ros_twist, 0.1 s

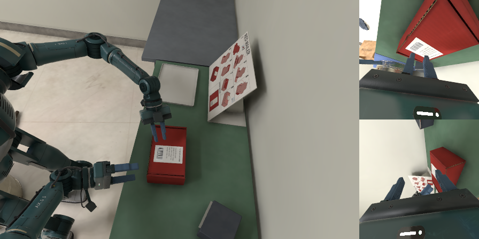R 527 -37 168, 92 33 -19, -20 -2 -98, 80. L 593 137 126, 26 -54 -80, 90 44 0, 23. Base. Camera 648 -332 867, 1 61 -79, 99 8 8

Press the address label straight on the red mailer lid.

right_twist: {linear: {x: 0.000, y: 0.000, z: 0.000}, angular: {x: 0.00, y: 0.00, z: 0.00}}
right_gripper: {position: 0.080}
left_twist: {linear: {x: -0.007, y: 0.134, z: 0.048}, angular: {x: 0.00, y: 0.00, z: 0.00}}
left_gripper: {position: 0.040}
cmd_vel: {linear: {x: 0.000, y: 0.000}, angular: {z: 0.00}}
